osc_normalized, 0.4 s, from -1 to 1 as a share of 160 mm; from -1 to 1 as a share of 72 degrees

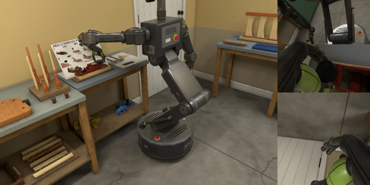R 181 -361 435, 81 -59 4, 15 13 -98, 70, tips 15 5 124, 24 89 125, 6 90 126, -10 40 66, -22 39 60. L 450 313 863, -2 0 -100, 77 64 -2, 47, tips 17 -17 125, 24 -79 125, 6 -80 125, -10 -43 56, -22 -42 51. Base. Camera -1033 1173 1443, 67 -57 -48, -68 -73 -7

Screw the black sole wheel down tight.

[0.000, 0.000, 0.000, 0.000, 0.000, 0.000, -0.45, 0.000, 0.000, 0.000, 0.000, 0.000, 0.000, 0.000, 0.000, 0.000, 0.000, 0.000, 0.000, 0.000, 0.000, 0.000, -0.007, 0.006, 0.001, 0.003, -0.001, 0.100, -0.03, 0.007, 0.093, 0.013, 0.004, -0.046, -0.001, 0.000, -0.055, 0.009, 0.000, 0.000, 0.000, 0.000, 0.000, 0.000, 0.000, 0.000, 0.000]
